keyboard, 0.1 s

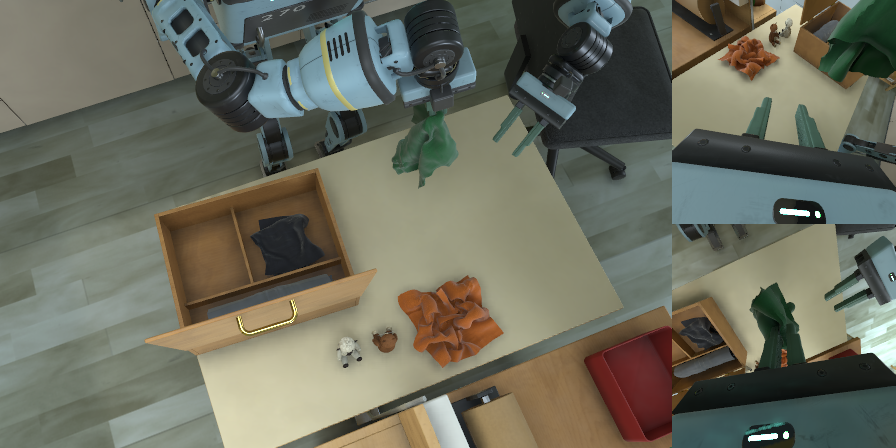R 176 871 519, 19 98 6, 96 -20 21, 9. L 335 1013 528, -55 57 -61, -74 0 67, 35. Base. Camera 2017, 1 94 34, 100 -1 0

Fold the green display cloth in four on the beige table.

R> d1 e3 x4
